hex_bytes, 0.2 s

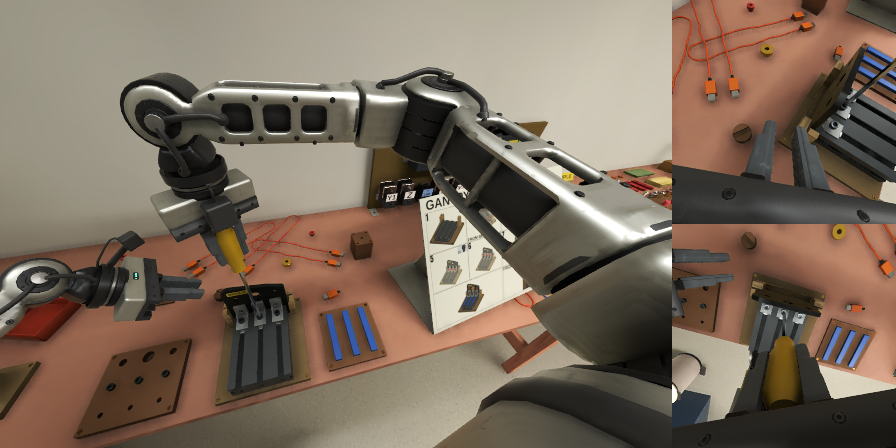R -169 268 249, 0 100 0, 73 0 69, 25. L -297 409 273, 58 70 42, 58 1 -81, 18. Base. Camera 540, 0 64 77, 100 0 0

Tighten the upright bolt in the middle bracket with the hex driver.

8037F482D800800800DBF800800800800800800D63800800800
